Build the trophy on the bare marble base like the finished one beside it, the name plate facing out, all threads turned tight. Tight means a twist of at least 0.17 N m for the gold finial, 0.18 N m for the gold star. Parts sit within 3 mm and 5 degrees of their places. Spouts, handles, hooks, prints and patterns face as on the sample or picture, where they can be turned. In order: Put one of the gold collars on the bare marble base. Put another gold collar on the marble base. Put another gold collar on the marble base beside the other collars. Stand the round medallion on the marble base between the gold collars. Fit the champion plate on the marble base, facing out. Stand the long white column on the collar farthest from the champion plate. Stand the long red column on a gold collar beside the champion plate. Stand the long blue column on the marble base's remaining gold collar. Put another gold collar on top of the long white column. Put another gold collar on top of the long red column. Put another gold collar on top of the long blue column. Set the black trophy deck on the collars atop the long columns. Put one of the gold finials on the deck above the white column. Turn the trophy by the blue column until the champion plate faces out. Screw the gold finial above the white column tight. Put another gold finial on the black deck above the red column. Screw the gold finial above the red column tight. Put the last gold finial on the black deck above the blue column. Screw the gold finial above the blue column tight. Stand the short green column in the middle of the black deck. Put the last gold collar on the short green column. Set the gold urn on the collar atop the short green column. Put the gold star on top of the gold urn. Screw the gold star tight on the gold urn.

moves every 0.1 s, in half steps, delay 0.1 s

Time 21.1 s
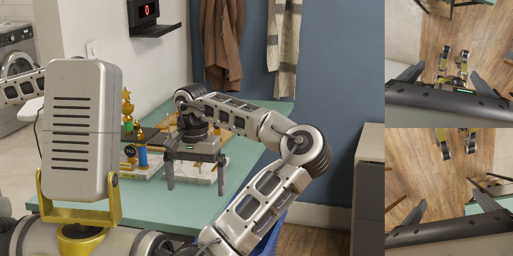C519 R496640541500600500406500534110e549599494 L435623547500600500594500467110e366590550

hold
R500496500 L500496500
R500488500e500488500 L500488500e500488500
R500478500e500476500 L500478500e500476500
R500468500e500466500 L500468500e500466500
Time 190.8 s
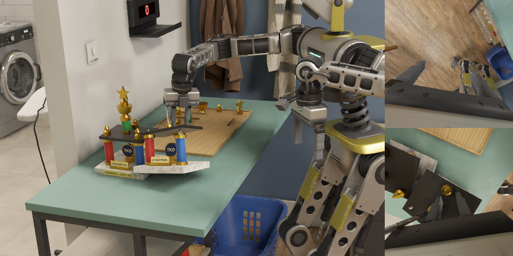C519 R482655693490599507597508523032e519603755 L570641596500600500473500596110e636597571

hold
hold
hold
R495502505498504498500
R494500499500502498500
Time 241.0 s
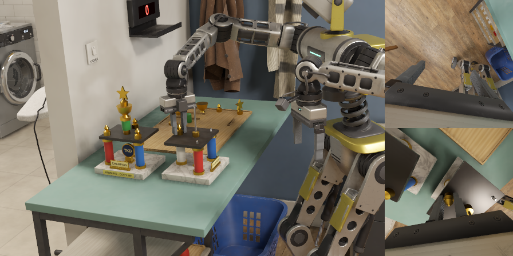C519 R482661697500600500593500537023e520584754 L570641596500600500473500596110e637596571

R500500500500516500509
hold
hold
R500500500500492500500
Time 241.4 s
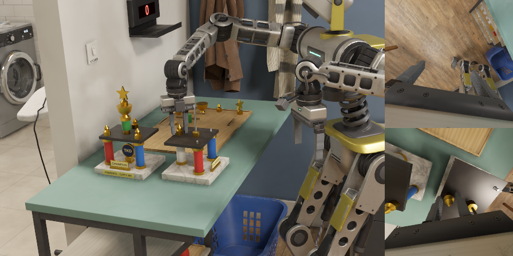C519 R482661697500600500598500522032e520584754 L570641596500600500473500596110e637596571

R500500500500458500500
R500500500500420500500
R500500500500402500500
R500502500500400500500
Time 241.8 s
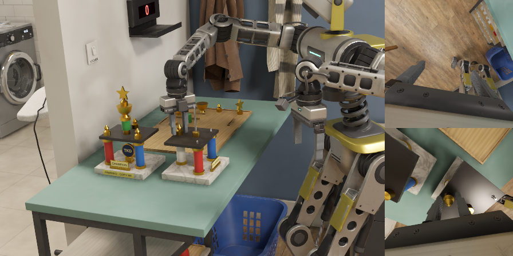C519 R482661697500600500586500551032e520585755 L570641596500600500473500596110e637596571

R500500500500400500500
R500500500500398500500
R500500500500398500500
R500500500500400500500
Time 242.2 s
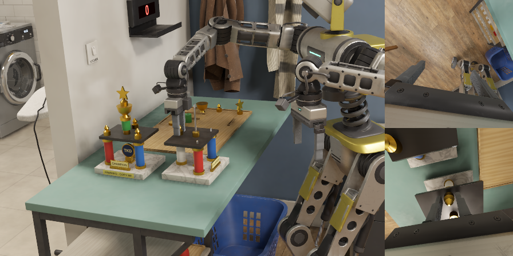C519 R482661697500600500528500596032e519588756 L570641596500600500473500596110e637596571

R498500500498400500500e501500504
R500500500498406500500
R500500500500440500500
hold
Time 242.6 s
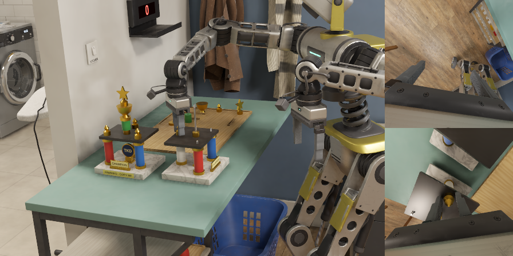C519 R482661697500600500457501590032e519588756 L570641596500600500473500596110e637596571

R500500500500496500500
R500500500500500500468
hold
hold
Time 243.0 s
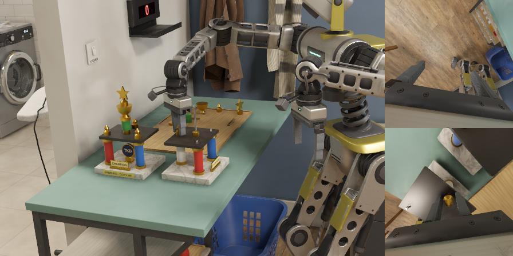C519 R482662697500600500448500585023e519589756 L570641596500600500473500596110e637596571

hold
R500500500500508500500
R500500500500542500500
R500500500500580500500
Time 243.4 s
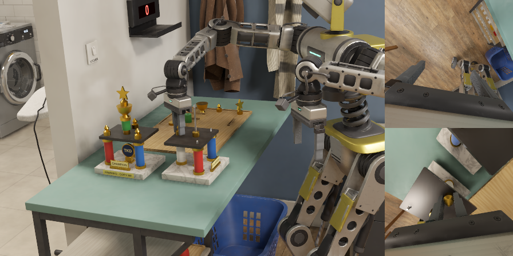C519 R482662698500600500453500588023e519589756 L570641596500600500473500596110e636596571

R500500500500598500500
R500500500500600500500
R500500500500600500500
R500500500500602500500
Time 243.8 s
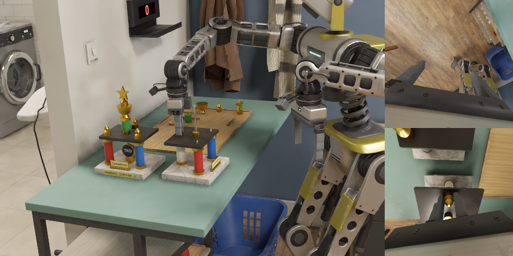C519 R482662698500600500523500597023e519588756 L570641596500600500473500596110e636596571

R500500500500602500500
R500500500500600500500
R500500500500590500500e500488492
R500500500500578500500
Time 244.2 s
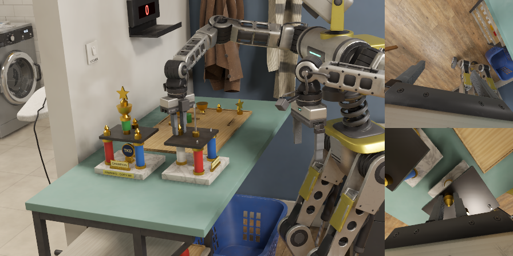C519 R482662698500600500583500556023e520586755 L570641596500600500473500596110e636596571

R500500500500556500500
R500500500500534500510
R500500500500516500509
hold
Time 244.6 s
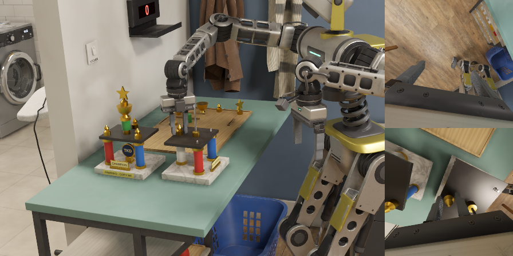C519 R482662698500600500597500523033e520584755 L570641596500600500473500596110e637596571

hold
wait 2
R500500500500458500500
R500500500500416500500
R500500500500400500500
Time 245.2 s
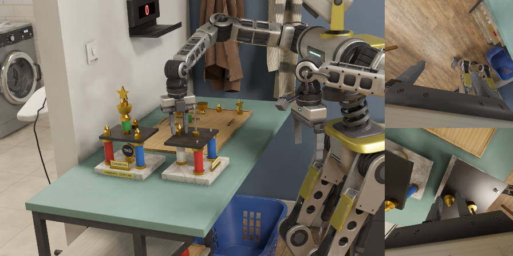C519 R482662697500600500594500534032e520585755 L570641596500600500473500596110e637596571

R500500500500398500500
R500500500500398500500
R500500500500400500500
R500500500500400500500e500502500
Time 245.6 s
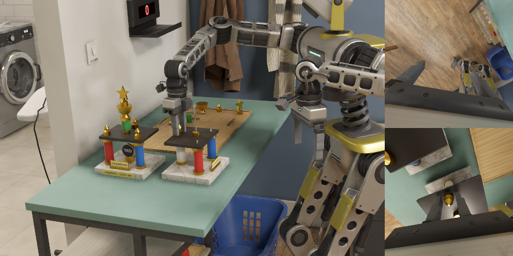C519 R482661697500600500545500589032e519587756 L570641596500600500473500596110e637596571

R500500500500398500500
R500500500500398502500
R500500500500406500500
R500500500500442500500
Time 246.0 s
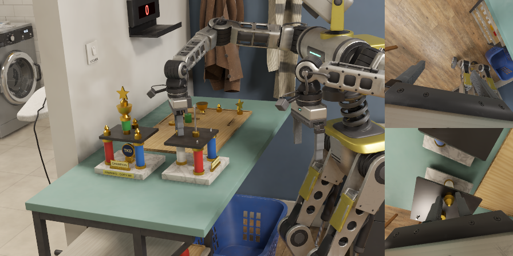C519 R482662697500600500472500596032e519588756 L570641596500600500473500596110e637596571

R500500500500478500500
hold
R500500500500500500468
R500500500500502500500
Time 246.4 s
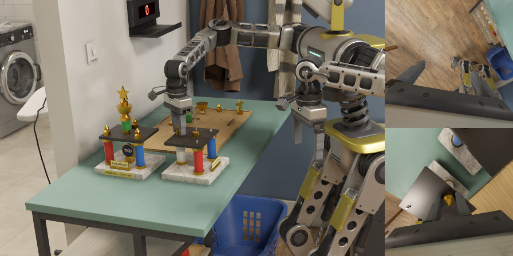C519 R482661697500600500447500585032e519589756 L570641596500600500473500596110e637596571

hold
hold
R500500500500506500500
R500500500500542500500
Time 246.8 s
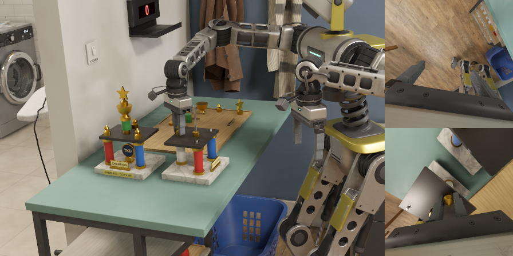C519 R482661698500600500448500585023e519589756 L570641596500600500473500596110e636596571

R500500500500580500500
R500502500500598500500
R500502500500600500500
R500502500500602500500e501488494
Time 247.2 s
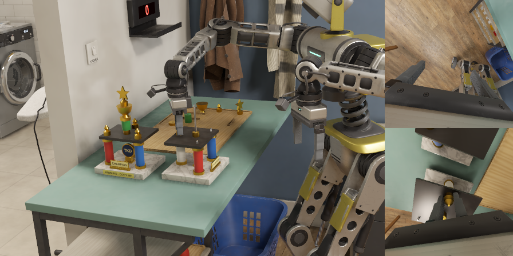C519 R482661698500600500495500600023e519588756 L570641596500600500473500596110e636596571

R500502500500602500500
R500502500500602500500
R500502500500598500500
R500502500500590500500
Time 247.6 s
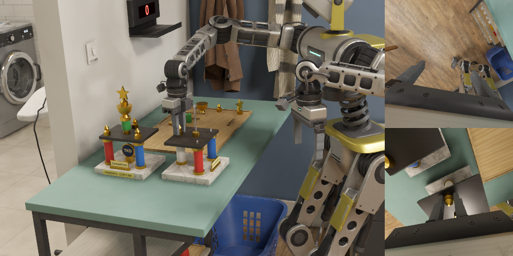C519 R482662698500600500565500576023e520586755 L570641596500600500473500596110e637596571

R500502500500578500500
R500502500500556500500
R500500500500534500510
R500500500500516500509
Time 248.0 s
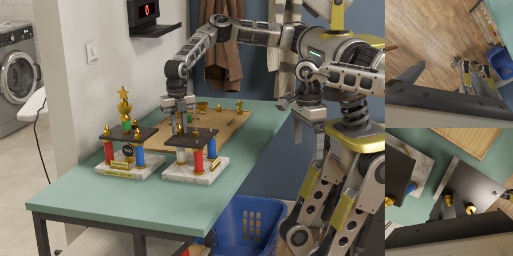C519 R482662698500600500596500529023e520585755 L570641596500600500473500596110e637596571

hold
hold
R500500500500492500500
R500500500500458500500
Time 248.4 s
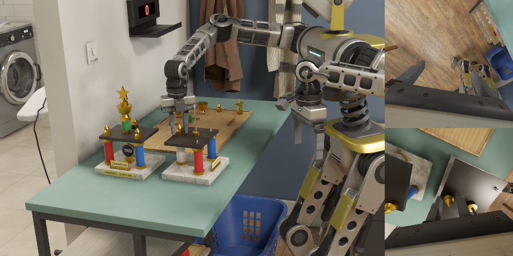C519 R482662698500600500597500522032e520585755 L570641596500600500473500596110e637596571

R500500500500422500500
R500500500500402500500e500502502
R500500500500398500500
R500500500500398500500
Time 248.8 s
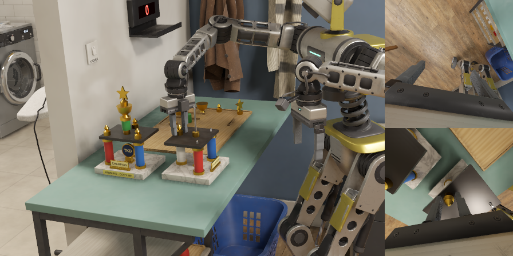C519 R482662698500600500575500566032e520586755 L570641596500600500473500596110e637596571

R498500500500400500500
R498500500500400500500
R500500500500400500500
R500500500500398500500
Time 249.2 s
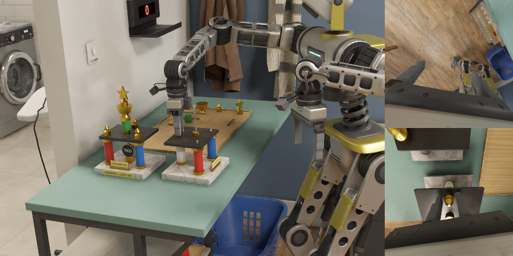C519 R481662698500600500510500600032e519588756 L570641596500600500473500596110e637596571

R500500500500406500500
R500500500500440500500
hold
hold
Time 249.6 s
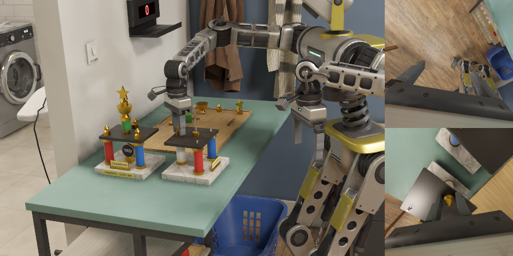C519 R481662697500600500449500586032e519590756 L570641596500600500473500596110e637596571

R500500500498500500468
hold
hold
R500500500
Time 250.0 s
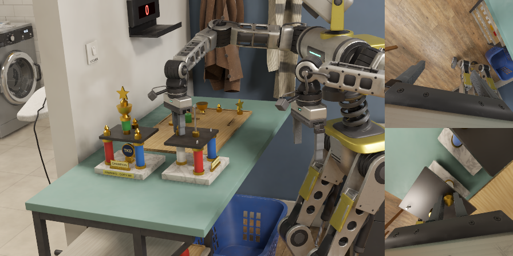C519 R481662697500600499448500585023e519590757 L570641596500600500473500596110e637596571

R500500500502508500500
R500500500502542500500
R500500500500580500500
R500500500500598500500e501488496
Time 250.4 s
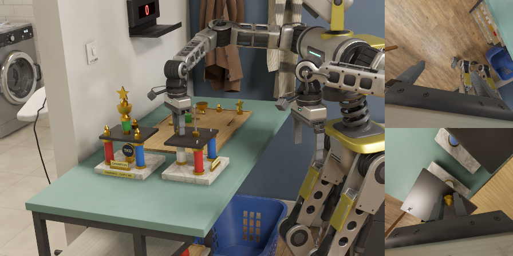C519 R481662697500600500459500591023e519590756 L570641596500600500473500596110e637596571

R500500500500600500500
R500500500500602500500
R500500500500602500500
R500500500500602500500
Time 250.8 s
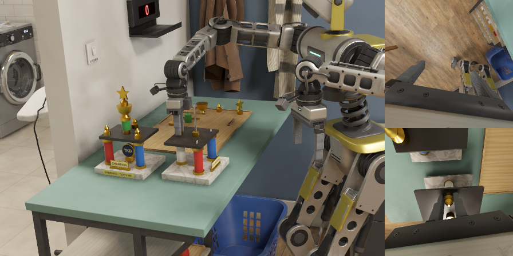C519 R481662698500600500532500595023e519587756 L570641596500600500473500596110e637596571

R500500500500600500500
R500500500500590500500e503484493
R500500500500578500500
R500500500500556500500
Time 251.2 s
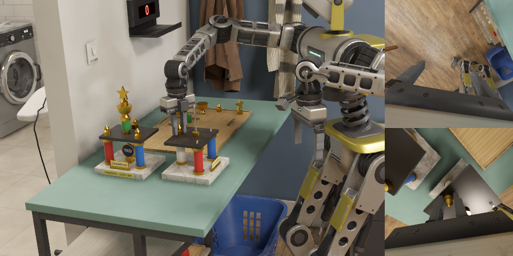C519 R482662698500600500587500550023e520585755 L570641596500600500473500596110e637596571

R500500500500534500510
R500500498500516500509
hold
R500500500
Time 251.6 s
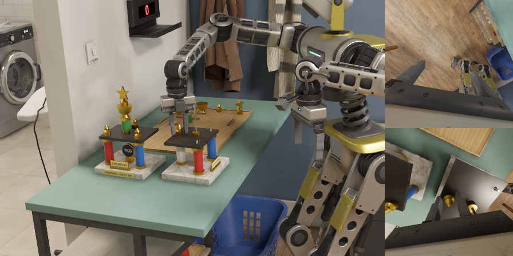C519 R481662697500600500597500522032e520584754 L570641596500600500473500596110e637596571

hold
hold
R500500500500456500500
R500500500500412500500
R500500500500396500500
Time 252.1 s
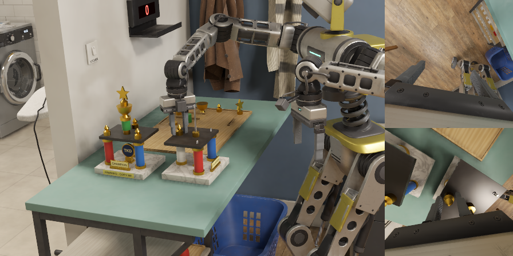C519 R482662697500600500590500543032e520584754 L570641596500600500473500596110e637596571

R500500500500394500500
R500500500500394500500
R500500500500394500500
R500500502500394500500
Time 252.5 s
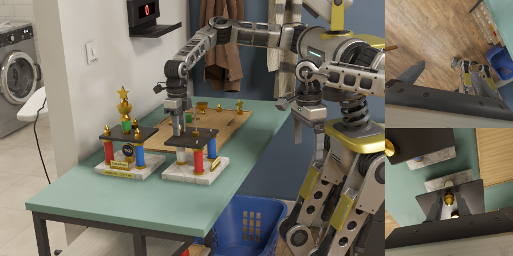C519 R482662697500600500533500594032e519587756 L570641596500600500473500596110e637596571

R500500500500394500500
R500502500500394500500
R500500500500402500500e500502502
R500500500500440500500
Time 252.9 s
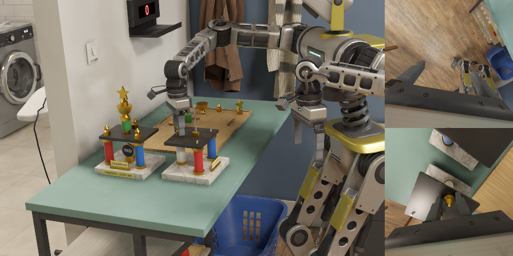C519 R482662697500600500456500590032e519590756 L570641596500600500473500596110e637596571

R500500498500478500500
R500500500
R500500500500500500468
hold
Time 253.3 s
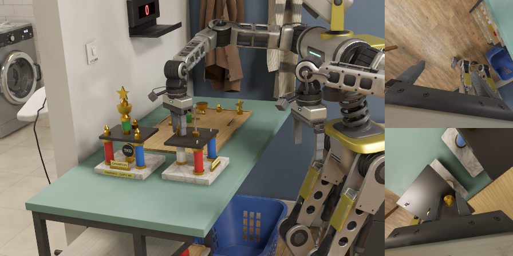C519 R482662697500600500441500581032e519590756 L570641596500600500473500596110e637596571

R500500500
hold
R500500500500508500500
R500500500500546500500
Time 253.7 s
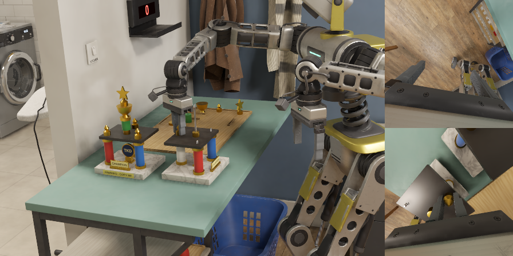C519 R481662697500600500441500581023e519589756 L570641596500600500473500596110e636596571

R500500500500586500500
R500500500500606500500
R500500500500610500500
R500500500500610500500
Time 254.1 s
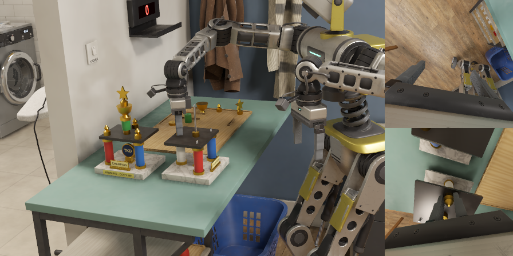C519 R481662698500600500501500600023e519589756 L570641596500600500473500596110e636596571

R500500500500610500500e503482495
R500500500500610500500
R500500500500610500500
R500500500500600500500
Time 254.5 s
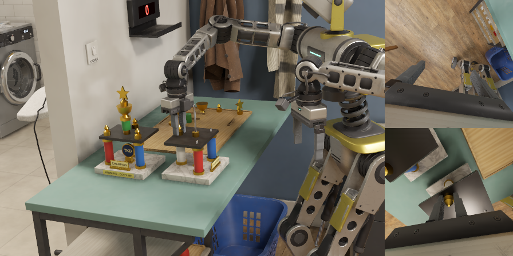C519 R482662698500600500573500568023e520586755 L570641596500600500473500596110e636596571

R500500500500586500500
R500500498500562500500
R500500500500540500500
R500500500500520500500
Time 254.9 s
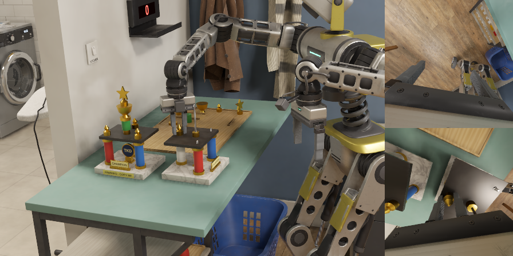C519 R482662697500600500598500520023e520584754 L570641596500600500473500596110e636596571

hold
hold
R500500500500500500510
R500500500500500500509
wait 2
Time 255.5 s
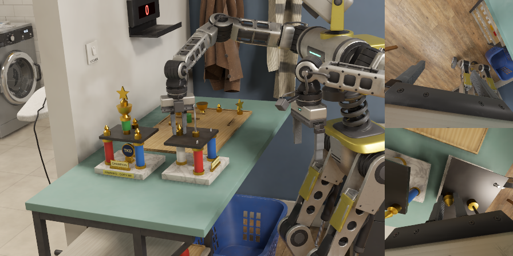C519 R482662697500600500599500514023e520584754 L570641596500600500473500596110e637596571

hold
hold
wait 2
R500500500500454500500
R500498500500408500500
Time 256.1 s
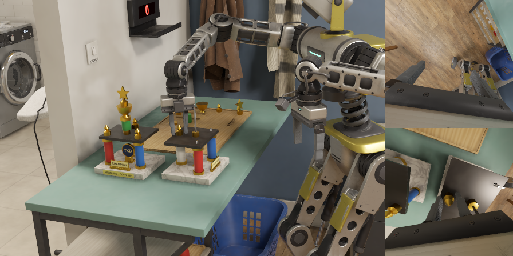C519 R482662697500600500598500518032e520584754 L570641596500600500473500596110e637596571

R500500500500392500500
R500500500500392500500
R500500500500390500500
R500500500500390500500
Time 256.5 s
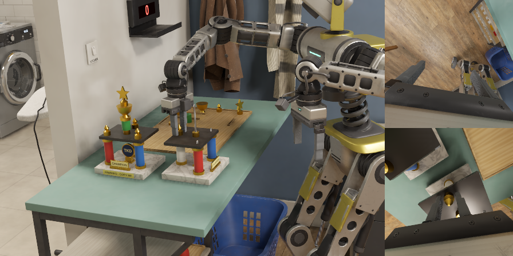C519 R482661697500600500555500583032e520587755 L570641596500600500473500596110e637596571

R500500502500390500500
R500500500498390500500e498504502
R500502500500390500500
R500500500500396500500
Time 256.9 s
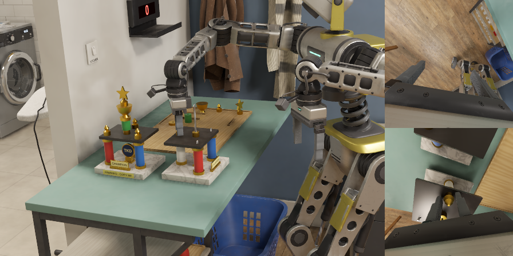C519 R482662698500600500477500597032e519589756 L570641596500600500473500596110e637596571

R500500500500434500500
hold
hold
R500500498500500500468
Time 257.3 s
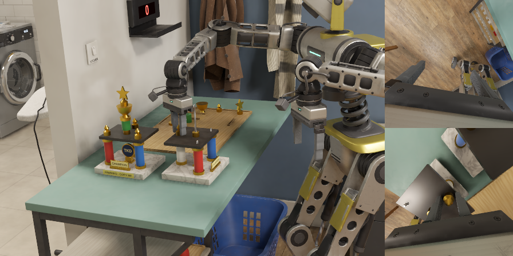C519 R482662698500600500441500581032e519590757 L570641596500600500473500596110e637596571

hold
hold
hold
R500500500500508500500
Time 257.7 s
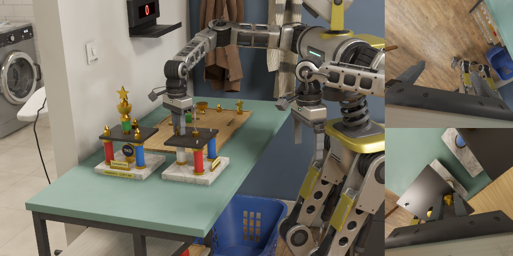C519 R481662697500600500441500580023e519590756 L570641596500600500473500596110e637596571

R500500500500546500500
R500500500500588500500
R500500500500608500500
R500500500500612500500
